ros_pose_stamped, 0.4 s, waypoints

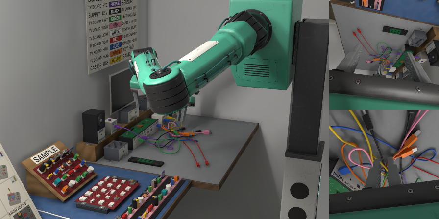R 508 -426 77, 4 21 -98, -97 23 1, 13. L 404 209 331, 9 -47 -88, 100 7 7, 80. Base. Camera -226 1705 803, 34 -89 -29, -93 -36 1
right_pose: {position: {x: 0.5082, y: -0.4259, z: 0.0768}, orientation: {x: -0.615, y: 0.781, z: 0.071, w: 0.084}}
right_gripper: {position: 0.0130}
left_pose: {position: {x: 0.4040, y: 0.2090, z: 0.3307}, orientation: {x: 0.669, y: 0.702, z: -0.141, w: 0.200}}
left_gripper: {position: 0.0800}
base: {forward: 0.0000, left: 0.0000, turn_left: 0.000}

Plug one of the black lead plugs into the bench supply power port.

right_pose: {position: {x: 0.5395, y: -0.4101, z: 0.0744}, orientation: {x: -0.709, y: 0.694, z: 0.093, w: 0.091}}
left_pose: {position: {x: 0.4280, y: 0.1190, z: 0.2774}, orientation: {x: 0.608, y: 0.761, z: -0.120, w: 0.190}}
left_gripper: {position: 0.0620}
base: {forward: -0.0001, left: -0.0001, turn_left: 0.000}
